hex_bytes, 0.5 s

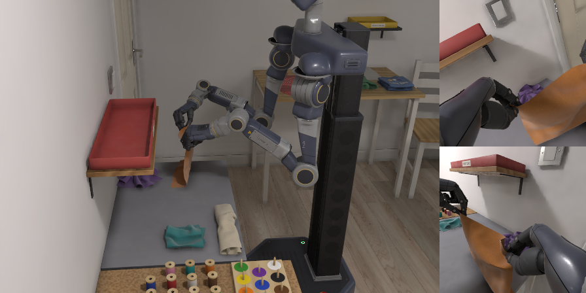R -142 795 1753, 6 77 -64, -81 -34 -49, 0, tips 19 50 121, 24 57 127, 8 48 124, -10 43 56, -22 42 51. L -110 764 1535, -36 90 25, 92 38 -4, 0, tips 17 -50 121, 27 -55 126, 6 -48 122, -10 -43 56, -22 -41 51. Base. Camera 942, 0 44 90, 100 0 0

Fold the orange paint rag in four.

7F37428988287CC797FFF7FC80F8018057F77F18008008008008008008008008008038E486F7FE7E980AFFF800800800800800800800800800800800800800800800800800800
